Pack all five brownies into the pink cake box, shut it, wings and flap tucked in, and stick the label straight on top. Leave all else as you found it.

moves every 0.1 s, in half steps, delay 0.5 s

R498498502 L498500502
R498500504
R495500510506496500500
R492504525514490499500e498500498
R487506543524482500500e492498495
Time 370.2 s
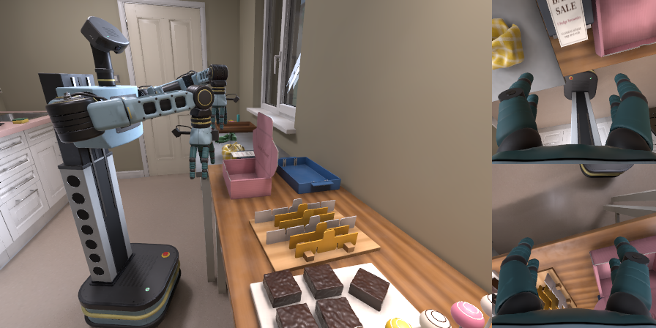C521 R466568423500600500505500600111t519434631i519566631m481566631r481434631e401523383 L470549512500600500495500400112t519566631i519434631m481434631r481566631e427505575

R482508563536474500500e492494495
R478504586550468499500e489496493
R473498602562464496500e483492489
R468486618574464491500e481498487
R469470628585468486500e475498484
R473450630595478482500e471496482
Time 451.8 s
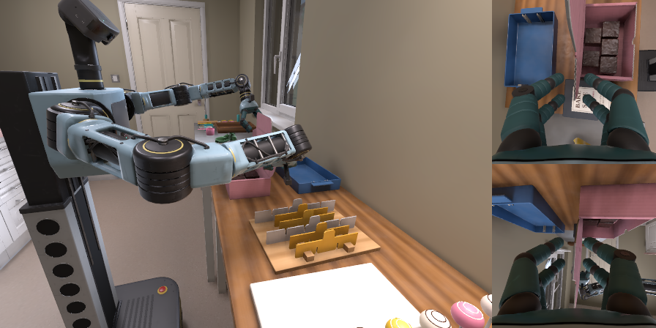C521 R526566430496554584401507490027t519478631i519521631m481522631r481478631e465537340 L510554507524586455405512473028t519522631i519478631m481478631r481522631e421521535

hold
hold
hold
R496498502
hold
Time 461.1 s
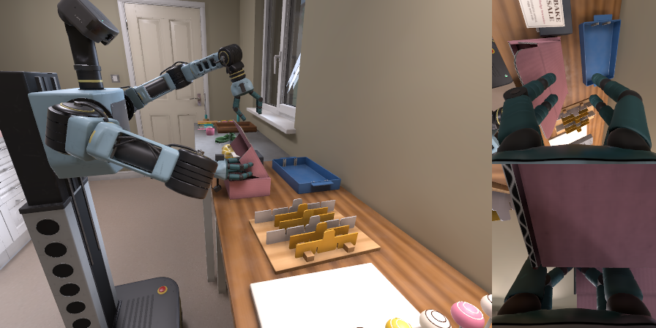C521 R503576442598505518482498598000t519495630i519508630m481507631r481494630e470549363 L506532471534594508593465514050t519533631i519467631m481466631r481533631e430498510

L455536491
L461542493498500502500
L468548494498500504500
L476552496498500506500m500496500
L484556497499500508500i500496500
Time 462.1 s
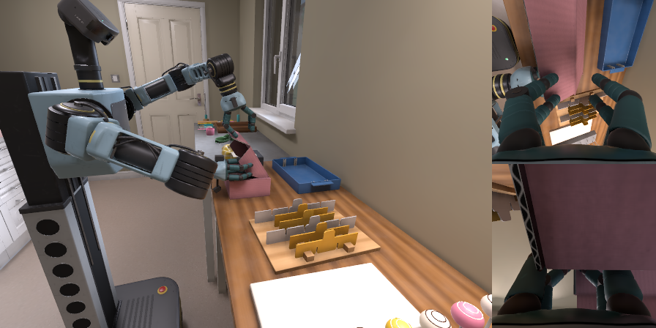C521 R503577442598505518482498598000t519495631i519508630m481507631r481495630e470549363 L496545451531595507593468520046t519533631i519470631m481470631r481533631e432501507

L518536505497500512500m500501500
Rt500516492i500474484 L514534505497500514500m500503500
L510528503497500514500
L504520504m500503500
L502512502i500498500m500501500
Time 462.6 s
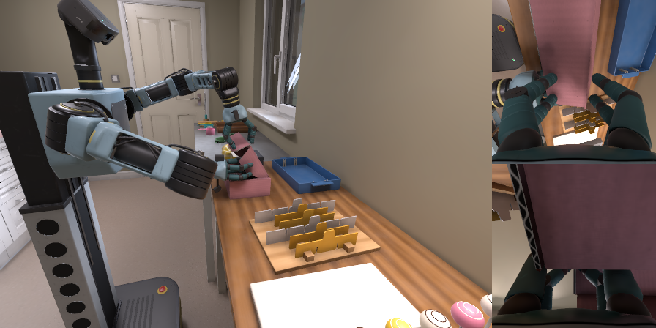C521 R503577442598505518482498598000t519495631i519508630m481507631r481495630e470549363 L497555451524597506595476520050t519533631i519467631m481464631r481533631e435506506

L500508502t500495499i500506499m500506499r500493499
Lt500493499i500510499m500508499r500490499
hold
Li500506499
Li500504499
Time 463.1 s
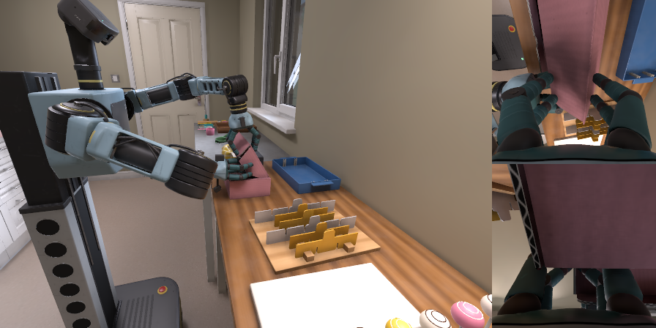C521 R503577442598505518482498598000t519495631i519507630m481507631r481495630e470549363 L499560451515599503597485521055t519534631i519463631m481467631r481534631e437510503

Rt500516492i500475484m500473484r500524485
Rt500508497i500487494m500486494r500512494 Li500502500
Rt500499500i500501500m500501500r500499500
Rt500498500i500502500m500502500r500498500 Lr500492499
Rt500496500i500504500m500504500r500496500
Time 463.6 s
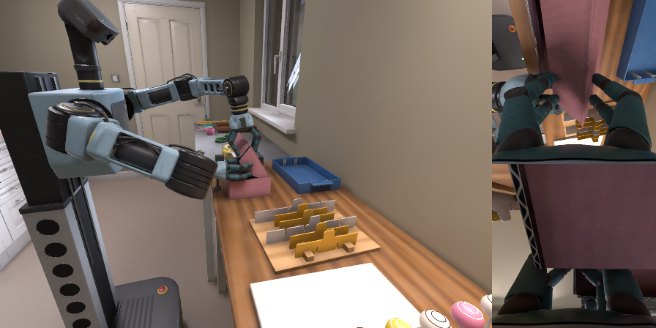C521 R503577442598505518482498598000t519495631i519507630m481507631r481495630e470549363 L500561451515599504596484521047t519532631i519469631m481469631r481532631e437510503

Rt500488500i500512500m500511500r500488500 Li500503500
Rt500484499i500513500m500514499r500484499 Lm500506499
Rt500484499i500509501m500510500r500488500
Rt500494499r500494500
Rt500501500i500502500
Ri500501500
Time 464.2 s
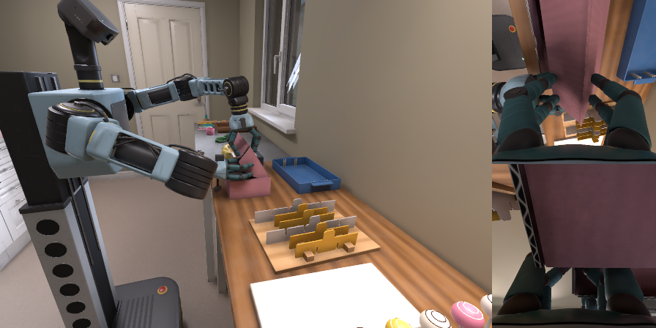C521 R503577442598505518482498598008t519488631i519512631m481512631r481489631e470549363 L500561451515599504597484521046t519530631i519468631m481469631r481530631e437510503

hold
hold
L500502502
R498502500 L502500504
R480502497 L502500506
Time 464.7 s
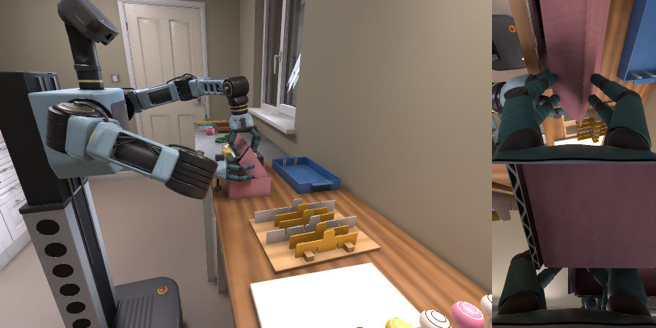C521 R503577442598505518482498598028t519477631i519522631m481522631r481478631e470549363 L499561451515599504597485521045t519530631i519469631m481470630r481530631e437510503

R451502491
R423500487 Li500504499
R407500482e488534503 L500502504m500506499r500496499
R412496466498510500500e476556496 L498504504500500498500
R434494442496528502500e444598474 L494506502502500494500
R467488420492546505500e409632456 L488512501503500488500
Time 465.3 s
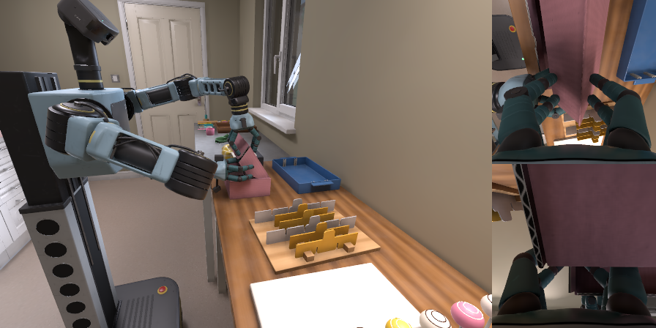C521 R501577441598505518482498598027t519478631i519522631m481522631r481478631e470549363 L500561451515599503597485521044t519529631i519469631m481470630r481529630e437510503

R498484404489558509500e383644456 L480518499505500480500
R516484407477548518500e399606459 L474526498506500472500i500502500
R525484426462526529500e439550464 L470532498508500465500
R527480450453502541500 L468538498507500461500
R528476468449484548500 L468544498507500459500
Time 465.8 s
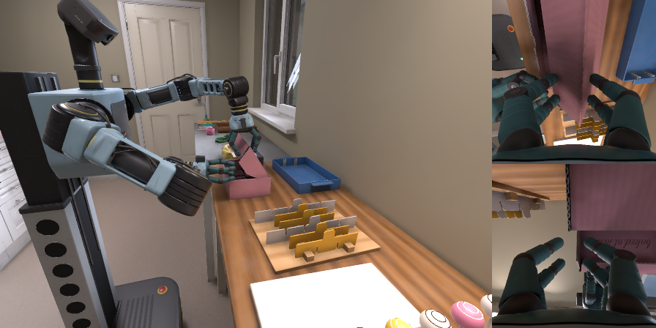C521 R486576433599507508492499600027t519478631i519522631m481522631r481478631e463563360 L500562451518598504596482521043t518529631i519470630m481471630r481529630e436510504

R531474478449474550500 L468546498507500459500r500496500
R531472482451468549500 L472544498507500461500
R531472484451464549500 L476542498508500463500e500496496
R533472486453462549500 L480540499508500467500
R533472486455458547500 L484534499504500476500
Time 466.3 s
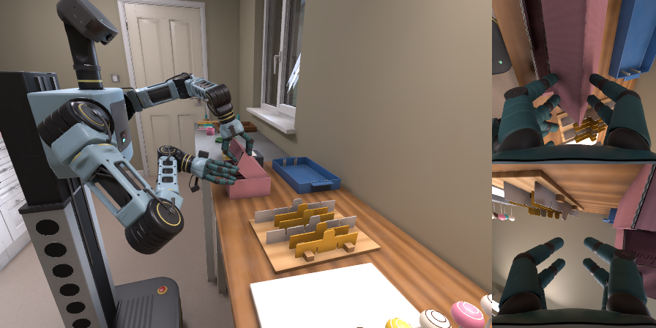C521 R491573419596526488505524597027t519478631i519522631m481522631r481478631e451574352 L495567450540591509589459520043t518529630i519470630m481471630r481529630e434508511

R531472486459454547500 L486526501501500490500
R529474488461450547500 L486520501499500510500
R528474494463448547500 L484516499494500528500
R524478500463446545500e528444492 L482514499491500543500
R520482505463446543500e534426494 L480514499489500551500m500504500r500495499
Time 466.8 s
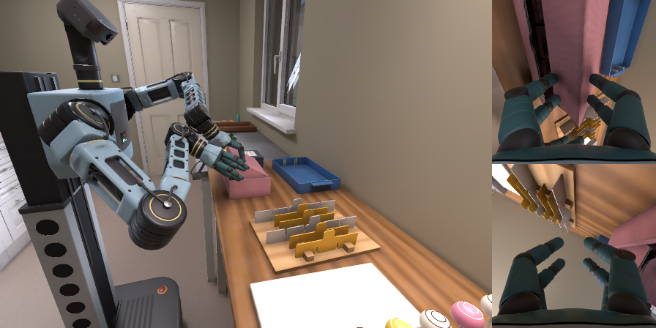C521 R498569416584555496470551580027t519478631i519522631m481522631r481478631e456565347 L490575449561578514576438517043t518529630i519470630m481471630r481529630e434507510

R515484507463444543500e534418496 L482518499490500553500
R513486509467444542500e532414502 L484520499488500553500t500494499i500506499m500506499r500491498
R511486511469442542500e529424510 L490520499489500547500r500492499
R513488511473440542500e525430514 L492520499491500539500t500494499i500506499m500505499r500492499
R513488513477438542500e521448521 L494518500494500526500i500506499m500505499r500492499
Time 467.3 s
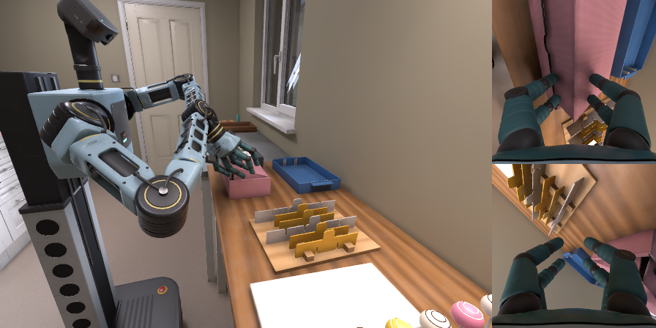C521 R503565415562578504430554547027t519478631i519522631m481522631r481478631e461554344 L487579449546588511586452519042t518529631i519471630m481473630r481529631e434510511

R513488513481436541500e520452525 L496514500t500496500i500507499m500505499r500492499
R509490511486448533500e515458521 L496510500i500506499
Lt500506502i500492502m500491502r500508502
L498504502t500508501r500512502
R498498502500494502500 Lt500509501i500491502r500513502
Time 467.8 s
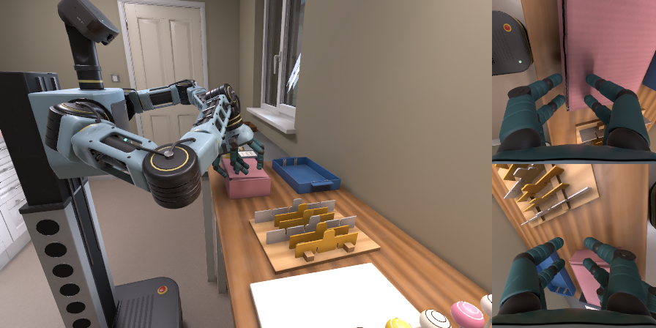C521 R506563416535593504407535503027t519478631i519522631m481522631r481478631e467539346 L485583448518598504596482521029t518523630i519478629m481480629r481523630e436515510

Lt500507501r500510501
Lt500502500
Lt500499500
L498500502r500501500
Lt500498500r500498500
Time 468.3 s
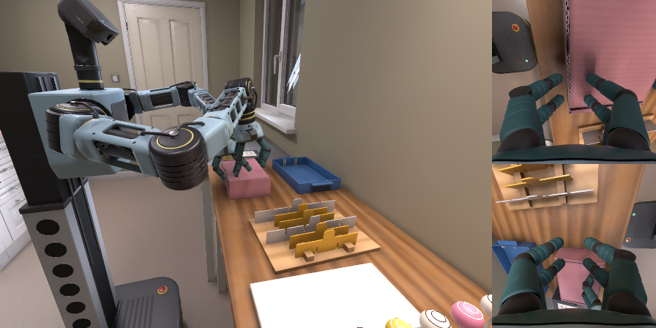C521 R507562418521598505404521479027t519478631i519522631m481522631r481478631e469534348 L485584448515599504596485521038t518528631i519473631m481474630r481527631e436516510

Lr500496500
hold
Lr500496500
hold
R498498502 L498500502r500496499
R498498502498500500500 L500502506t500499500r500496499
L500502506498502500500r500496499
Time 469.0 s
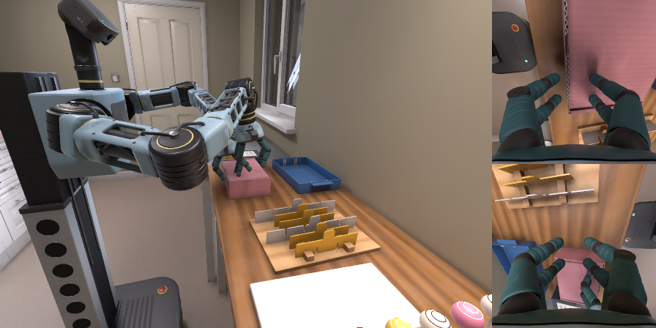C521 R507562418520598505405521479027t519478631i519522631m481522631r481478631e469534348 L485584448515599504596484521039t518528631i519472631m481472631r481530631e436516510

R498500502 Lr500497500
Lr500500501
Lt501500501
Lr500502500
R498498502 Lt501501501r500502500
hold
L496490504t500501500
L490464507
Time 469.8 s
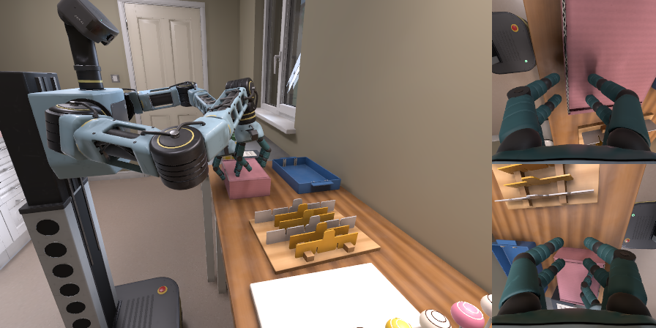C521 R507562418520598504405521479027t519478631i519522631m481522631r481478631e469534349 L485584449515599503597484521038t518527631i519472631m481472631r481526631e436517511

L482442525502498494500
L470440568505498482500
L462452617508498467500
L456468653509500457500
L451478672509500453500
L450484676511500453500
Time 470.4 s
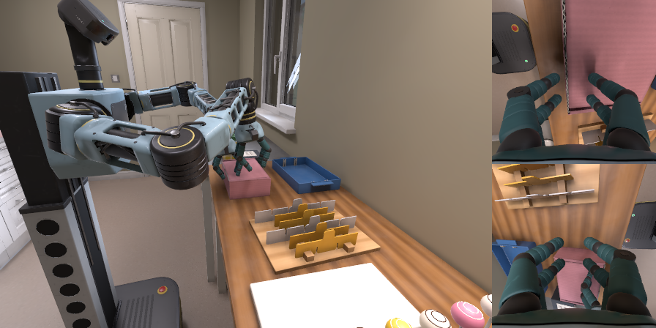C521 R507562418520598504404521479027t519478631i519522631m481522631r481478631e469534349 L485582450515599503597484521039t519528632i519472631m481472631r481528631e435515512

L453494672511500453500e342520623
L467516659511500455500
L481538640509500459500
L495554611508500467500
L503554580506500476500
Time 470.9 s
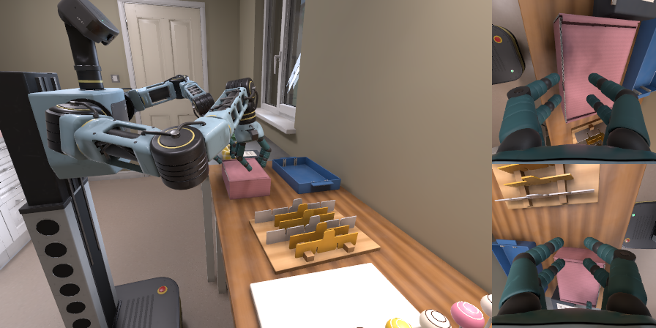C521 R507562418520598504405521479027t519478631i519522631m481522631r481478631e469534349 L478573475539592508590460520039t519528631i519472631m481472631r481528631e415510538

L505542550
L502524526
hold
L498504504
hold
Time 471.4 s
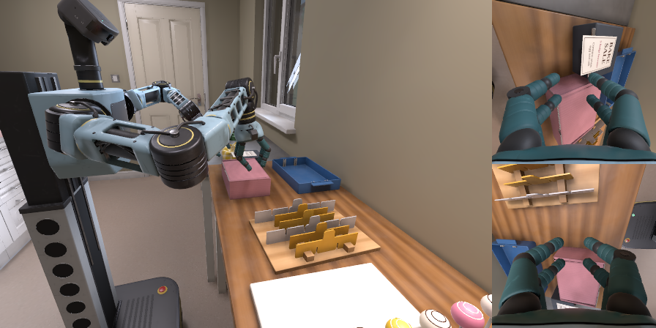C521 R507562418520598504405521479027t519478631i519522631m481522631r481478631e469534349 L474578504563577513575436517039t519528631i519472631m481472631r481528631e389520553

hold
hold
hold
L498498498
hold
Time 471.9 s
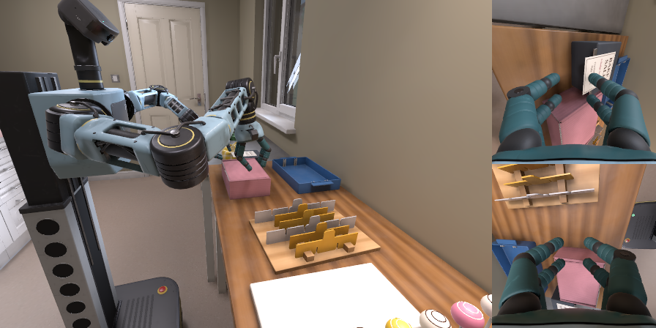C521 R507562418520598504405521479027t519478631i519522631m481522631r481478631e469534349 L475582509566574514572432516039t519528631i519472631m481472631r481528631e387522554

L500498496
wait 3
L520502507t500496499i500503500m500503500r500497500
L543504513t500494499i500505500m500504500r500495500
L561510516t500495500
L563512514500502498500t500496500i500505500m500504500r500495500e547494483
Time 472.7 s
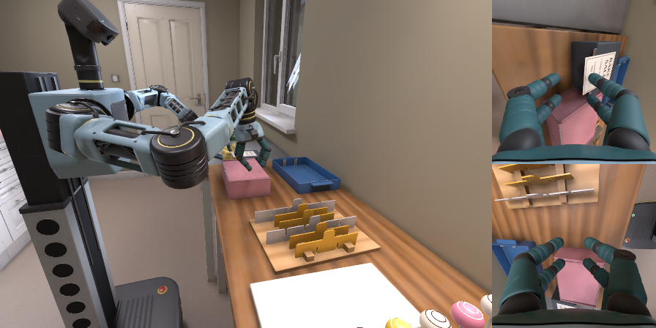C521 R507562418520598504405521479027t519478631i519522631m481522631r481478631e469534349 L475583508566574514572432516039t519528631i519472631m481472631r481528631e387522554

L545508509t500497500i500504500m500504500r500495500
Lt500497499i500505499m500504499r500495499
L506500502t500488496i500517494m500517495r500483494
Lt500497499i500506498m500505499r500494498
Lt500491497i500514495m500514495r500486495
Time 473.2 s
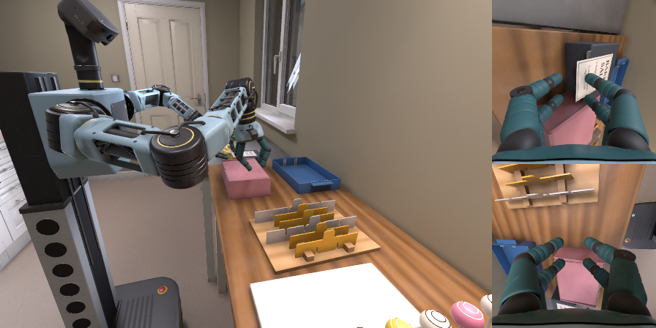C521 R507562418520598504405521479027t519478631i519522631m481522631r481478631e469534349 L483584511566574514572433516029t519522631i519477631m481476631r481524631e392521552

Lt500506503i500492503m500493503r500508503
hold
Lr500511504
Lt500496501i500501502m500502502r500499502
Li500503501r500497501
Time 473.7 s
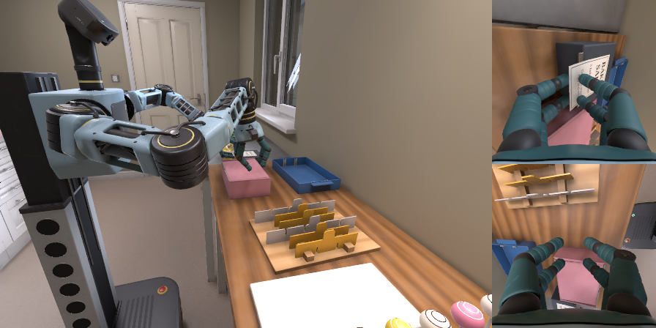C521 R507562418520598504405521479027t519478631i519522631m481522631r481478631e469534349 L486585511567573514572432515009t519514629i519489628m481488628r481511628e394521551

Lt500494499i500504500m500505500r500495500
Lt500494500i500505500m500506500r500494500
Lt500494500i500505500m500506500r500494500
Li500505500m500506500r500495500
Lt500499500i500505500m500506500r500494500
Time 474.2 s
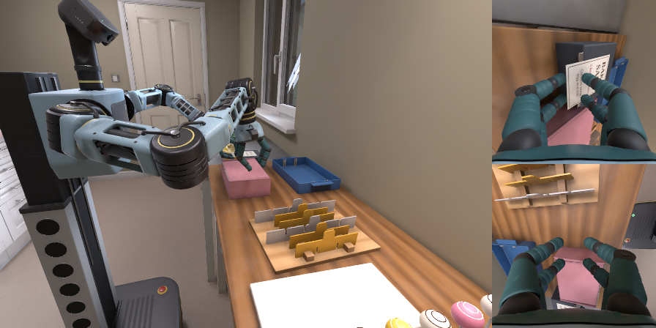C521 R507562418520598504405521479027t519478631i519522631m481522631r481478631e469534349 L486585511567573514572432515015t519515632i519484631m481484632r481517631e394521551

Lt500497499i500502499m500503499r500498499
Lt500492496i500508496m500510495r500491496
Lt500487494i500514493m500517491r500485492
Lt500485493i500518491m500520489r500481490
Li500515493m500518491
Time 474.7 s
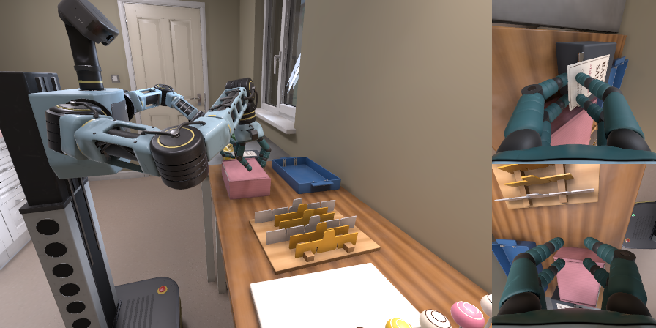C521 R507562418520598504405521479027t519478631i519522631m481522631r481478631e469534349 L486584511567573514572432515004t519510632i519489632m481490632r481510632e394521551

Li500513493m500516492
Lt500487494
L500494500
L502476500
L506456502500498500500
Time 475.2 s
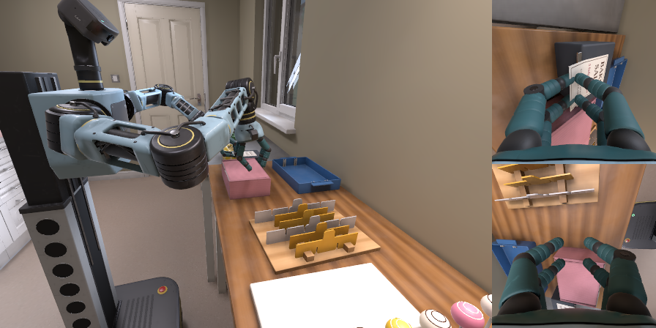C521 R507562418520598504405521479027t519478631i519522631m481522631r481478631e469534349 L486584511567573514571431515000t519508631i519494629m481494630r481508630e394521551

L512442501500498498500
L516428503501498492500
L522422505503498488500
L526414504505500484500
L526406500505500480500e498474496
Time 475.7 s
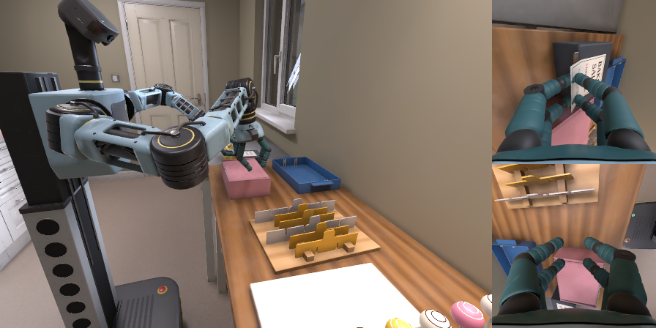C521 R507562418520598504404521479027t519478631i519522631m481522631r481478631e469534349 L487581511567573514571432515000t519506630i519494629m481495630r481507630e394520551

L520416473505500482500
L513444429503498484500
L508474387501498488500
L507496359501500490500e604478441
L504510349501500492500e613482426
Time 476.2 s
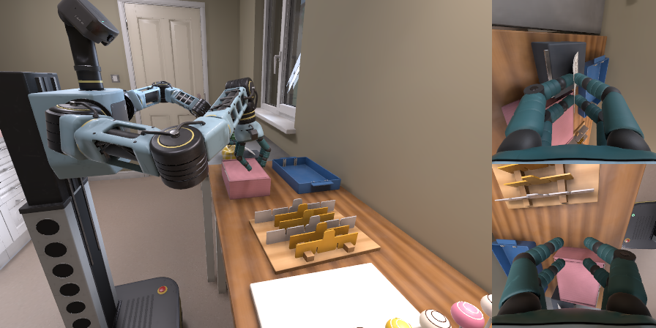C521 R507562418520598504405521479027t519478631i519522631m481522631r481478631e469534349 L492566512573567516565426514000t519506630i519494629m481495630r481507630e393516551

L504514345i500511495m500514493e616486412
L502514354502500494500e608494407
L501514368e592500410
L499510400500500494500e567502425
L498506438e539504453
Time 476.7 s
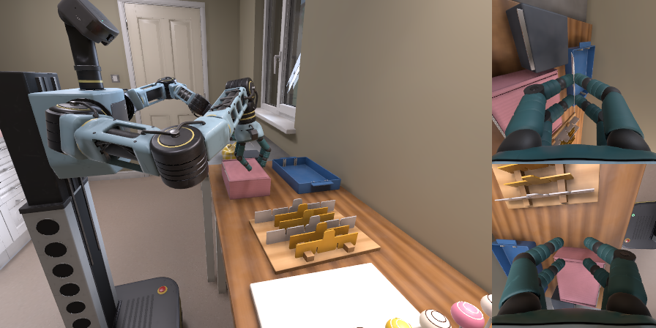C521 R507562418520598504405521479027t519478631i519522631m481522631r481478631e469534349 L495560492578560518559420513000t519506630i519494629m481495630r481507630e408511543

hold
hold
hold
hold
hold
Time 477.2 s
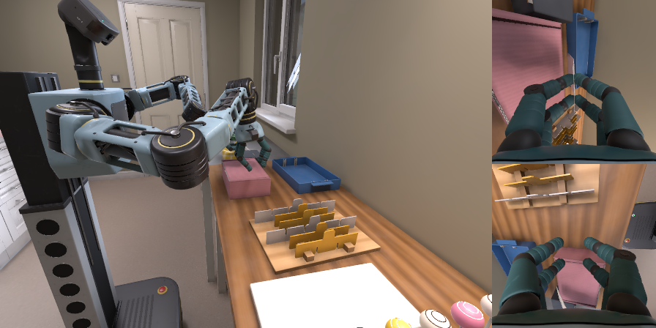C521 R507562418520598504405521479027t519478631i519522631m481522631r481478631e469534349 L496562468580558518556418513000t519506630i519494629m481495630r481507630e425510527

hold
hold
L496500502
L496500504
hold
L498500502
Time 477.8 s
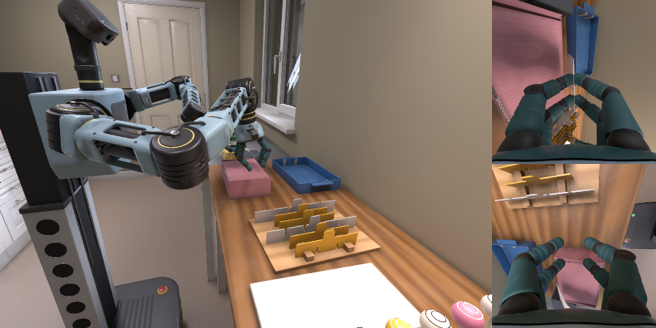C521 R507562418520598504405521479027t519478631i519522631m481522631r481478631e469534349 L496562467580557518556418513000t519506630i519494629m481495630r481507630e426511526

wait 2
R506508526498500504500t500504500i500495500m500494500r500504500 L498520500
R514516555499500510500 L496542500
R524526589497500516500t500504501i500495500m500494500 L488550499t499489494m500513493r500483490
R530534612495500520500t500504501i500496500r500504501 L482546499502500496500
R531536626495498520500t500502499i500495498m500495498r500504499 L474540496502500494500
R525536633495498520500t500512495i500482492m500482492r500518493 L468538494501502490500
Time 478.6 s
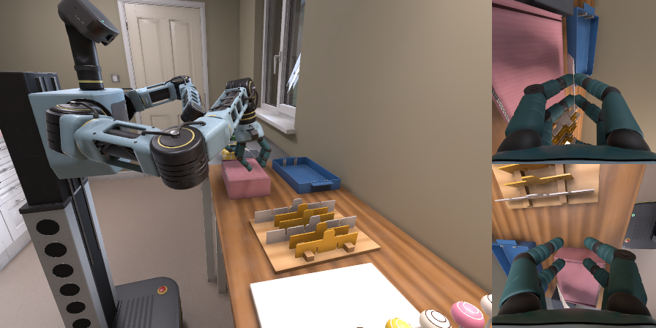C521 R507562418520598504404521479027t519478631i519522631m481522631r481478631e470534350 L496562468580557518556418513000t519506630i519494629m481495630r481507630e426511527

R507532634497498514500t500501500i500499500m500499500r500502500 L470536494501500488500
R489528635m500504502 L472534494503500488500
R473526636 L478528495503500488500e511516487
R467524631i500505502 L482524495503500490500
R471532602 L490514497501500492500
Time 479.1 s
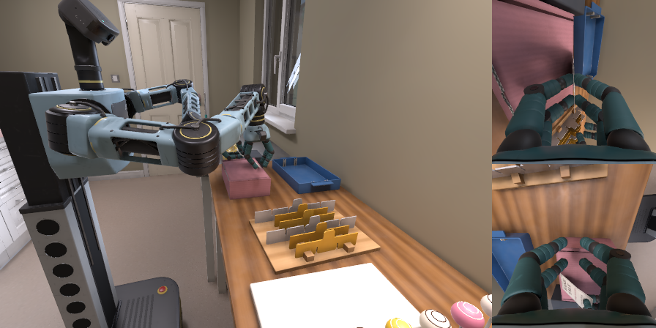C521 R512568437507600501403507478013t519484631i519514630m481514631r481484631e474533374 L493571467581556519554417512000t519505630i519494629m481495630r481507630e428516526

R477542570m500501500
R486550537
R493550516
R496536504
hold
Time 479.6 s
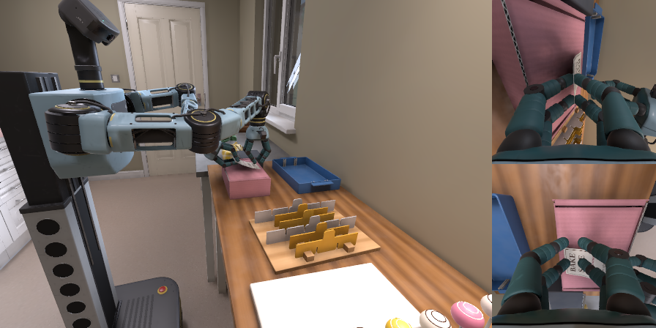C521 R510574464502600500403501477013t519485631i519514631m481514631r481486631e468531401 L489577466585549519547413511000t519505630i519494629m481495630r481507630e430520524

R496508498 Lt500489494i500510496
hold
hold
Lt500492496i500508497m500510495r500487493
Rr500499500 Lt500497499i500503499m500504499r500496498
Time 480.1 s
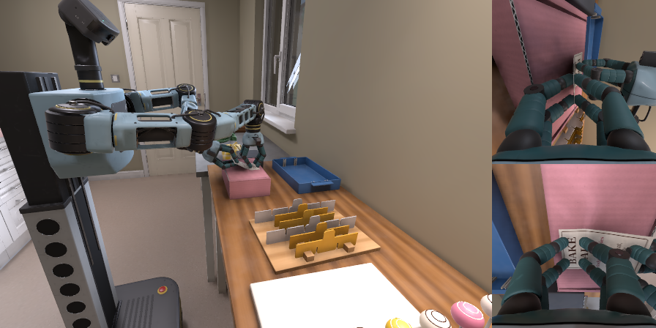C521 R508582471502600500403502477013t519485631i519515631m481515631r481485631e466534406 L489578466586547519546412511000t519505630i519494629m481495630r481506630e430520523

Lt500501500i500499500m500499500r500501500
Lt500503500i500497500m500497500r500503500
Lt500505500i500495500m500495500r500505500
Lt500508500i500493500m500492500r500507500
Rr500499501 Lt500506501i500495501m500491501r500505501
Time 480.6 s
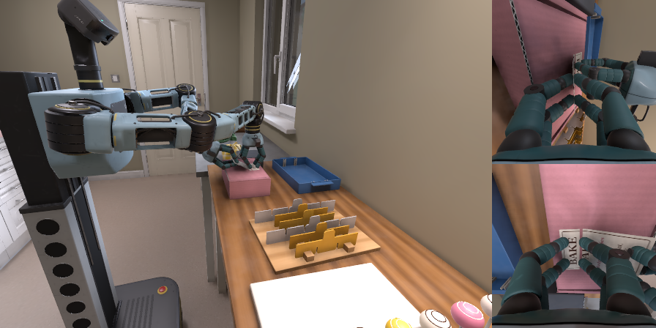C521 R508583471503600501403503477013t519485631i519515631m481515631r481485631e466534405 L489578466586547520546412511000t519505630i519494629m481495630r481506630e430520523

Rm500501501 Lm500492501
L498500500m500493501r500502501
L496500498t500501500i500499501
L494500498
Lm500499500
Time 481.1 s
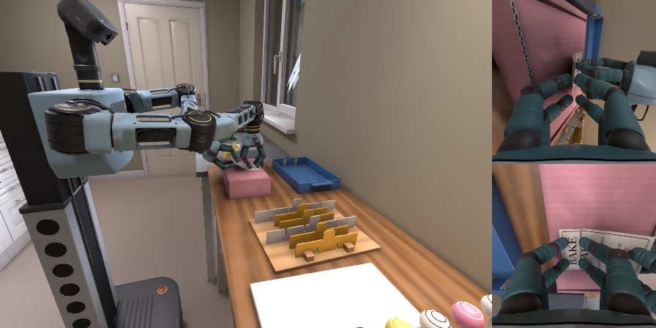C521 R508583471503600500403503477013t519485631i519515631m481515631r481485631e466534405 L489578466586547519546412511009t519512630i519488630m481489630r481512630e430520523

Ri500501500 L494500498
Rm500502500 Lm500502500
hold
Rt499500500 L496498496m500503500
Rm500502501 L496498496m500503500
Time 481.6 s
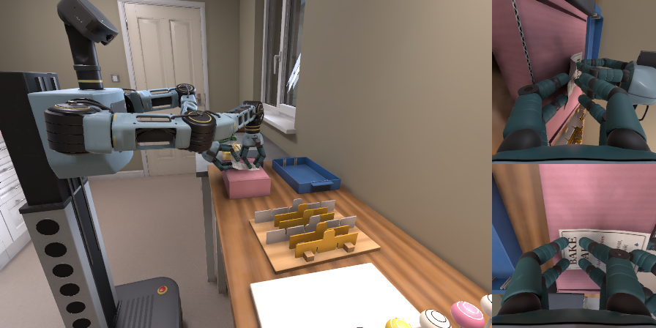C521 R508583471503600501403503477013t519485631i519515631m481515631r481485631e466534405 L488578466586547520546412511014t519515631i519485631m481481631r481515631e430520523

Lm500503500
L496498498m500503499
Rm500501501 Lm500503499
Rt500499501i500500501r500498501 L496498498
L494498498
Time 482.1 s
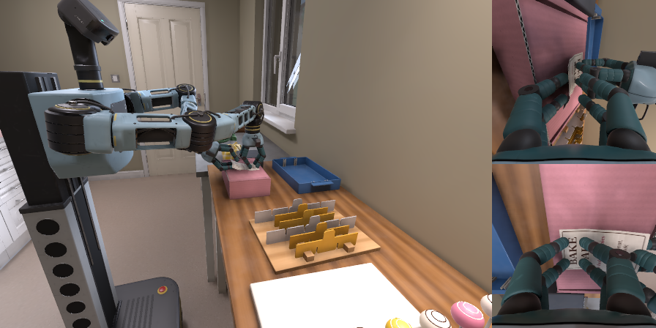C521 R508583471503600501403503477013t518485631i519515631m481515631r481485631e466534405 L488578466586547520546412511014t519515631i519485631m481482632r481515631e430520523

hold
Rt501499500 L496500500m500500499
L498500500m500499500
hold
Ri500501500m500502501 L496500498
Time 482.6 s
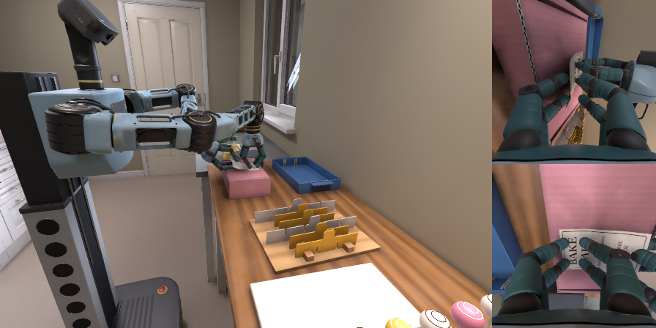C521 R508583471503600501403503477013t518485631i519515631m481515631r481485631e466534405 L487578466586547520546412511014t519515631i519485631m481485631r481515631e430520523

hold
L496500498
L496500498
L496500498
L496500498
